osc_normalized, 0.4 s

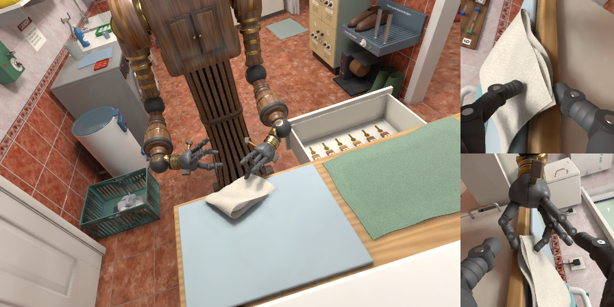R 495 -75 246, 27 96 -5, 21 -1 98, 78, tips 0 -49 145, 23 103 129, 0 48 147, -23 103 129. L 588 16 199, 57 -79 -24, -38 0 -92, 30, tips 0 25 145, 23 -102 129, 0 -23 147, -23 -101 131. Camera 1169 -10 934, -70 -1 -71, 22 95 -23

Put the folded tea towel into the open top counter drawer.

[0.006, 0.010, -0.074, 0.000, 0.000, 0.000, -0.25, 0.000, 0.000, 0.000, 0.000, 0.000, 0.000, 0.000, 0.000, 0.000, 0.000, 0.000, 0.000, 0.000, 0.000, 0.000, 0.000, 0.000, 0.000, 0.52, 0.000, 0.000, 0.000, 0.000, 0.000, 0.000, 0.000, 0.000, 0.000, 0.000, 0.000, 0.000]
